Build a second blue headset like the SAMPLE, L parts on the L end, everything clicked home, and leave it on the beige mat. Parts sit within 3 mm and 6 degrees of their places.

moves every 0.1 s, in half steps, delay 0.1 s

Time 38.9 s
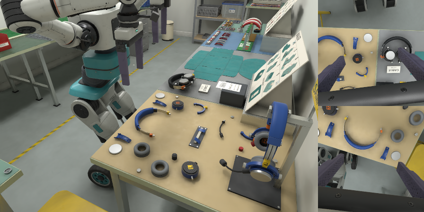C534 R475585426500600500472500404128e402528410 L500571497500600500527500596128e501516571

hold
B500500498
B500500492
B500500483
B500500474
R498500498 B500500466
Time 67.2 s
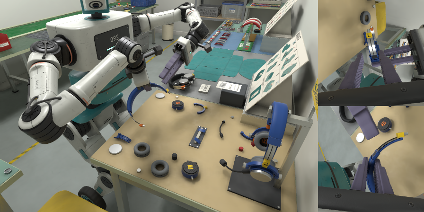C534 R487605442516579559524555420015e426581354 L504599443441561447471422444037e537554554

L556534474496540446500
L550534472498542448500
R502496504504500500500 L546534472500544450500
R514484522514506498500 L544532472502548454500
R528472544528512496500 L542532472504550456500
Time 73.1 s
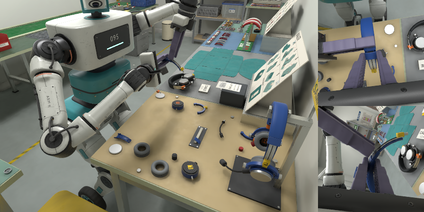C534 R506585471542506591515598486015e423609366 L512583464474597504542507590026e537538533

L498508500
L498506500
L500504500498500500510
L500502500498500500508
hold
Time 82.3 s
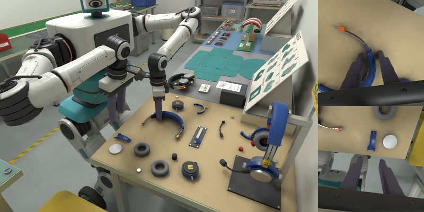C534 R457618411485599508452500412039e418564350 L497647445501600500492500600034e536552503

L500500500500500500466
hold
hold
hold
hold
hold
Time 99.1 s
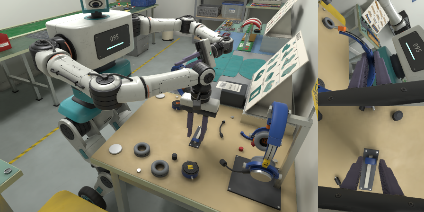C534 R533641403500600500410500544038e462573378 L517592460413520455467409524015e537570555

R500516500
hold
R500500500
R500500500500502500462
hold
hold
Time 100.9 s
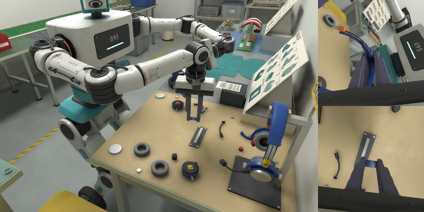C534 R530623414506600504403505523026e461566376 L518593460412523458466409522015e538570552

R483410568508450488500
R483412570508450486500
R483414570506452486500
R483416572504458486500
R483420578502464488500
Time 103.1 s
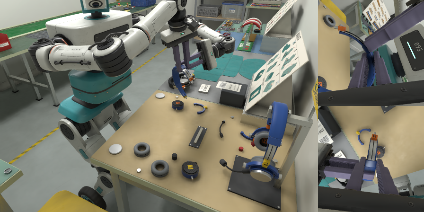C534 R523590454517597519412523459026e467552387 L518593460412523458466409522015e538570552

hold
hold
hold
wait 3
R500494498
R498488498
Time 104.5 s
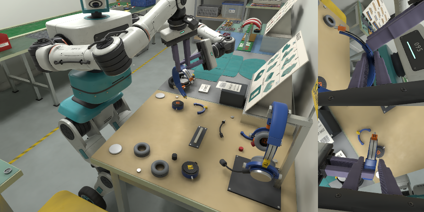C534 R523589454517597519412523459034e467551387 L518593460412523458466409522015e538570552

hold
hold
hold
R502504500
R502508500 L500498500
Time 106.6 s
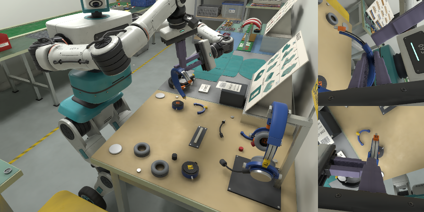C534 R522586451517597519412523459000e466550386 L515596458414529458462409515015e538569552

R475444406e450466446 L462550460548484470500e506448478
R475450394e438462441 L466548464550480466500
R473452392e436462447 L468544468548478464500
R475456392e438468455 L472542470546476464500
R477462398e442470464 L472540470544474466500
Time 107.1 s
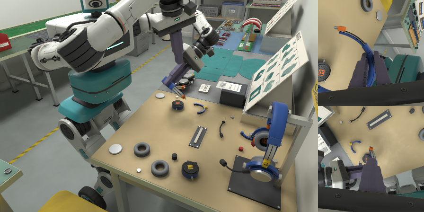C534 R516571424517597519412524459000e452541373 L505609448436570468438428469015e539555545

R481470416e456480474 L472540470540470464500
R486478440e468484484 L472544470538468462500
R494488468e482488494 L472546470536466460500
R498496490 L470550470534466460500
L468562466528466460500
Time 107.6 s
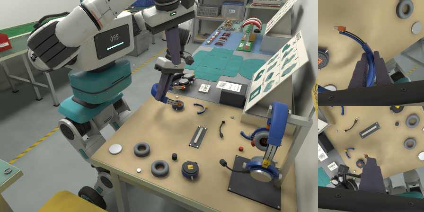C534 R512565407517597519412524459000e441536366 L497621439474595486434472430015e534533521

L466574466524468462500
L474586476514480478500
L486588488
L496570496498498500500
L498544500498500500500
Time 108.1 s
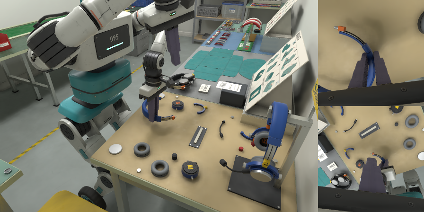C534 R512565408517597519412523459000e441536366 L491644433497600497445496417015e519529487

L498520500
hold
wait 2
L500500500500500500513
hold
hold
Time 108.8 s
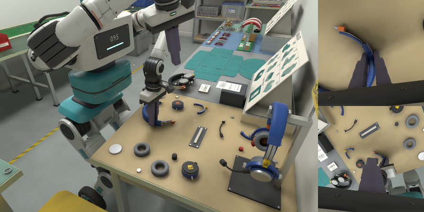C534 R512565407517597519412523459000e441536366 L491647433497600497445495417015e519530486

hold
hold
hold
L500494500
L508470500
L522444498500500500496
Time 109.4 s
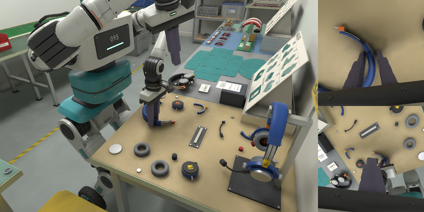C534 R512565407517597519412523459000e441536366 L491646433497600497445496417028e519530486

L554438490498500496500
L586446481494502490500
L604460475492502486500
L612474473490502484500
L614484471488502480500
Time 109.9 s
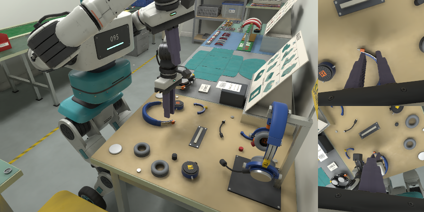C534 R512565407517597519412524459000e441536366 L511632429504600492443496418024e522526496

L616490473486502478500
L616492471484504478500
L616496471486504476500e524526516
L614498471486504476500e532542518
L614502471486502476500e532550518
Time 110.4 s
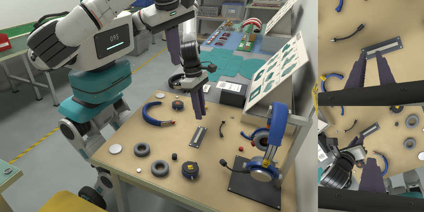C534 R512565407517597519412524459000e441536366 L543629421523595479440497420024e527529501

L614504469486502478500e526550510
L614506469488502480500e518544500
L610510469490502482500e510542486
L602516471492502486500
L578522473494502492500
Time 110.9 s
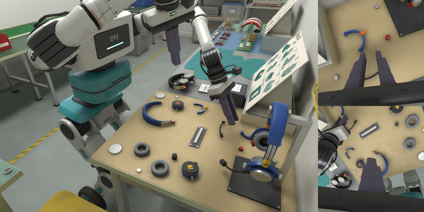C534 R512565407517597519412523459000e441536366 L575631413539587469438500422024e533542502

L552522480496500496500
L526514488
hold
hold
hold
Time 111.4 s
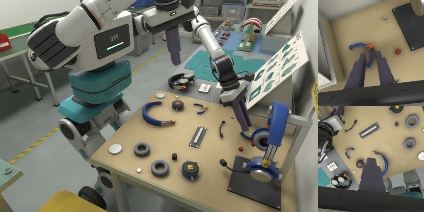C534 R512565407517597519412523459000e441536366 L585635410541585467438500422024e534551498

hold
hold
L512528490500500498500
L524552482
L522552484
L516534488
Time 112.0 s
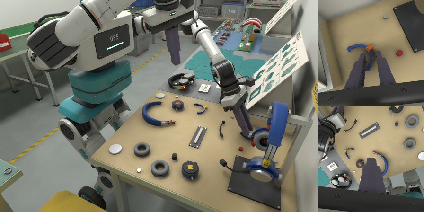C534 R512565407517597519412523459000e441536366 L587641408542585467438500422024e533556495

L506516494
L502506498
hold
L500500500500500500476
hold
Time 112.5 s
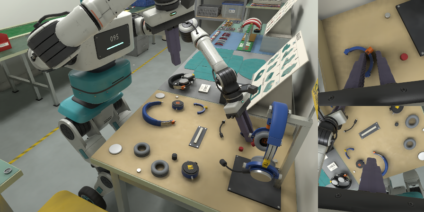C534 R512565407517597519412523459000e441536366 L589646406542585467438500422024e532561492

hold
hold
hold
hold
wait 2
R490500480 L482478500
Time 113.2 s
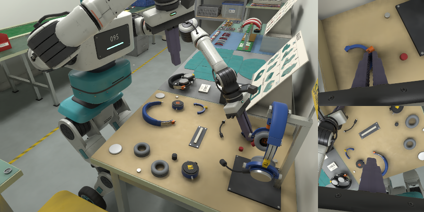C534 R512565407517597519412523459000e441536366 L589646406542585467438500422007e532561492

R478500462e472498482 L458458500
R474500460e462492480 L426458501500502500500e506450524
R478498468e468494486 L400472501500504502500e504452522
R490500482 L390482503500504502500e496454510
L384488503502504502500
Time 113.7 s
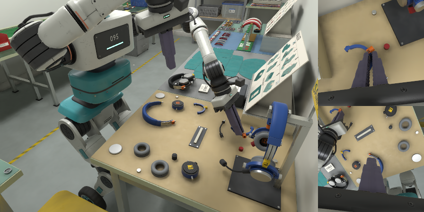C534 R507565400517597519412524459000e434535362 L574638406541584466437500423007e533550497

L382492501502506502500
L384494501500506502500
R500500500 L384496501500504502500
L384496501500504502500e476476472
L384496499500506500500e472478466
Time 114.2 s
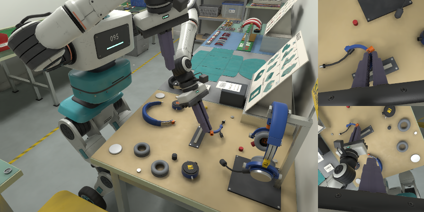C534 R507565399517597519412523459000e434535362 L542635407539585464433499426007e530541495

L384500501500506500500e470484462
L384504501500504502500e468490458
L388508501502504502500e466498454
L410526501e470514454
L434546501e478528458
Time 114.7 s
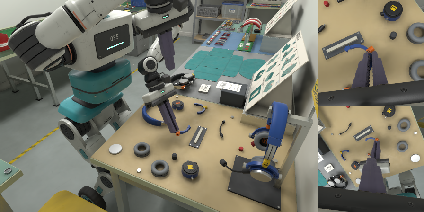C534 R507565399517597519412523459000e434535362 L510635407537585463430499429007e521537484

L466550500e486528470
L490538500
L500520500
L502506500
hold
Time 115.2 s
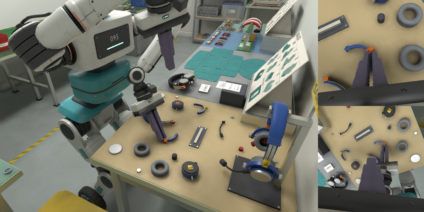C534 R507565399517597519412523459000e434536362 L501645407537585463430499429007e517543477

L500500500
L500500500498500500513
hold
hold
hold
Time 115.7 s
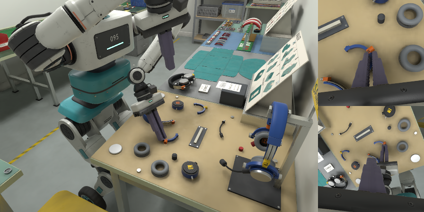C534 R507565399517597519412523459000e434536362 L501645407537585462430499429020e517544477

L500496502502502500500
L498472516504504498500
R496504500500498500500 L496446534506510496500
R480522498494488502500 L504438548516530492500
R462544494488476504500 L516440554526548488500
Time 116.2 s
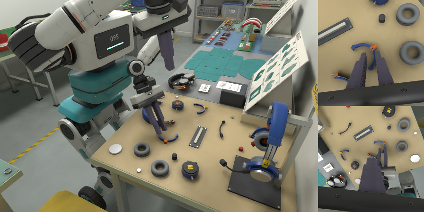C534 R506566399517597518412523458000e434536362 L501637412536586463425503434020e518538480

R450562492482464506500 L520448554532556488500e511438564
R444568492478454508500e476512484 L520456548532558488500e508450560
R442570492480448510500e474504488 L520462544530558488500e510464558
R444568490482450512500e480510488 L520466542528558490500e512474556
R452556492486464510500 L520468540528560490500
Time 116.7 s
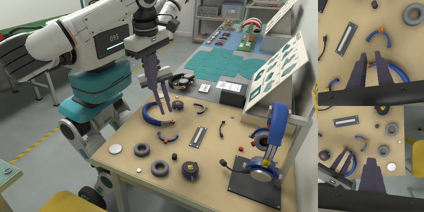C534 R490585397504600504439505421000e426541357 L507624427528592471404526491020e523522501

R464542494492478508500 L520468538528560490500
R480524498496488506500 L520470538526560492500
L520470538524562492500
R500500500500500500500 L520472538524564494500
L520472536524564496500
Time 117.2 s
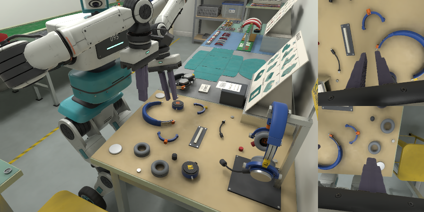C534 R485591396500600500448500414000e425543355 L512615437520596479419528552020e527522515

L518472536522562496500
L520472538520562496500
L520472538518564498500e508508540
L520472538518564500500
L522468538518564500500
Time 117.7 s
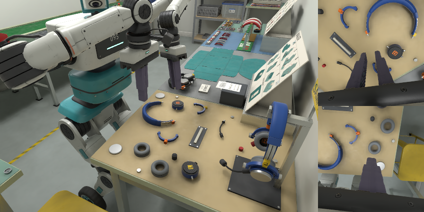C534 R485591396500600500448500415000e425543355 L518607448512598487465516592020e531525527

L522468540516566502500
L524468542514566502500
L526466544514564502500
L528464548514564504500e500508534
L528462552512562506500e498506534
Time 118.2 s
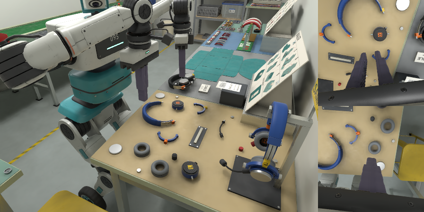C534 R485591396500600500448500415000e425543355 L524598458504600495519504598020e533529535

L526464548510550504500
L522472538506538504500
R500500500 L512484522504520502500
L504496508502506500500
hold
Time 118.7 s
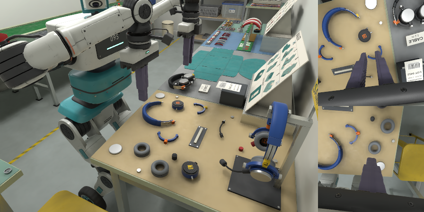C534 R485591396500600500448500415000e425543355 L529591468500600500552501585020e532531543

hold
B505500500
B517500500
B530500500
B536500500
B530500500
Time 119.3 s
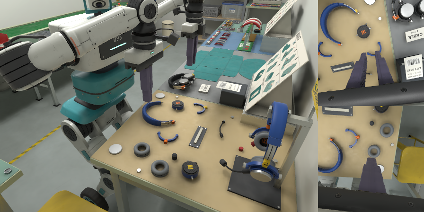C534 R491591392500600500448500415000e431543352 L535591465500600500552500585020e538530540

B515500500
hold
hold
hold
hold
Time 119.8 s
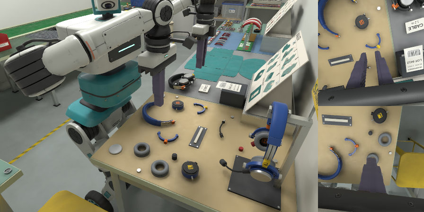C534 R498591388500600500448500415000e438543348 L542591461500600500552500585020e545531535

hold
hold
L518512476496486498507
L536526452492468496500
L544534440486456496500
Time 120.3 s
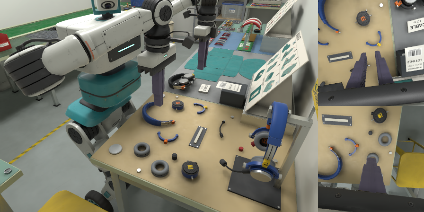C534 R498591388500600500448500415000e437543348 L544593457501600498545501589020e545531534

L547536436482446494500
L547534438480442496500e504502476
L544532440480442498500e504504480
L540528444478440498500
L538528448476440500500
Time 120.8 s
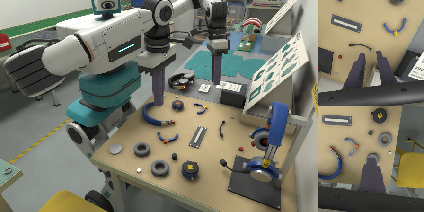C534 R498591388500600500448500415000e437543348 L557602440508598484495516599027e547533526

L538526450474442502500
L536524452474444504500
L534524452474444508500
L534526454474446508500e504510486
L536526454472446510500
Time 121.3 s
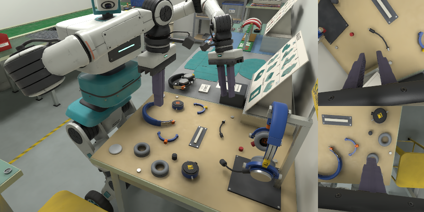C534 R498591388500600500448500415000e437543348 L567610426517594469444535575027e549537522

L534524454470446512500
L534524454470446514500
L534524454470448514500
L536526452468450516500
L536526450468450518500
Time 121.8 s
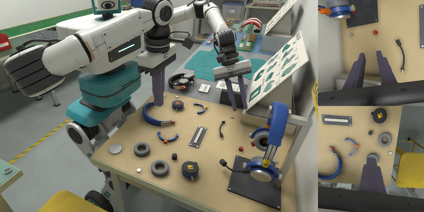C534 R498591388500600500448500415000e437543348 L576617413525586455412540527027e551542517

L538528450466450520500
L538528448466452522500e504532472
L542532444466454522500e502536466
L545534438464456522500e502548460
L547540434464458524500e498558454
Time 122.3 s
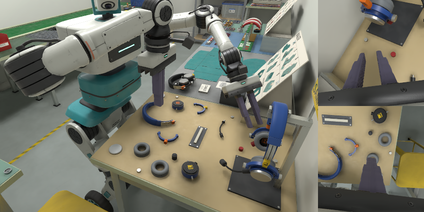C534 R498591388500600500448500415000e437543348 L587625398532575442406520474027e552551509

L549544432468462524500
L542540442480476514500
L530530458490490504500
L516516478
hold
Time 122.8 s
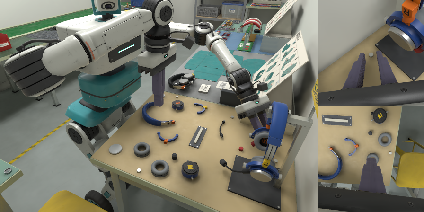C534 R498591388500600500448500415000e438543348 L598635384535568436413499451027e550566495

L502498500
hold
L504504498
L512524482
L520544466502502500500
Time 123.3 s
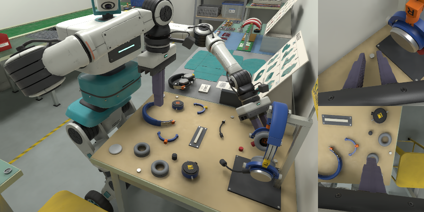C534 R498591388500600500448500415000e438543348 L599636383536568436413500451027e549568494

L518546468
L514532478
L508516490
hold
hold
